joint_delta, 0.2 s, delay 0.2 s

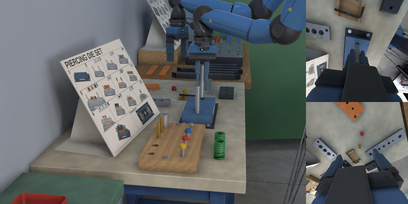R joints 3 28 75 0 -103 22, 601 -239 157, 0 0 -100, -41 -91 0, 94. L joints -33 21 79 0 -100 -56, 483 -49 117, 0 0 -100, -100 -1 0, 19. Torso joints 835. Base. Camera 341 1611 513, 18 -94 -28, -98 -19 -1

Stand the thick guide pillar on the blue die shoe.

L501500493500507499481 B500500500
